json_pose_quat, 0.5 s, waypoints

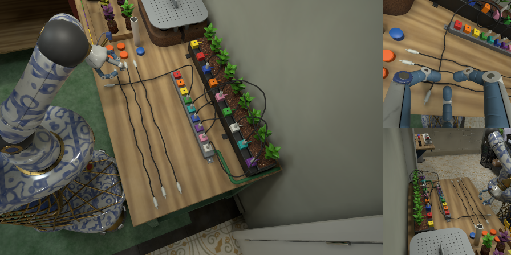R 399 248 120, 63 -13 -77, -23 -97 -2, 26, tips 0 -21 132, 18 10 132, -18 11 132. Base. Camera 379 -404 929, 23 36 -90, 93 -35 9
{"arm": {"position": [0.399, 0.248, 0.120], "rotation": [0.031, 0.933, -0.112, 0.341], "gripper": 0.026, "thumb": [0.000, -0.021, 0.132], "index": [0.018, 0.010, 0.132], "middle": [-0.018, 0.011, 0.132]}, "base": [0.000, 0.000, 0.000]}

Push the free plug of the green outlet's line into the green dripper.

{"arm": {"position": [0.358, 0.268, 0.043], "rotation": [0.006, 0.996, -0.086, 0.033], "gripper": 0.027, "thumb": [0.000, -0.022, 0.133]}}
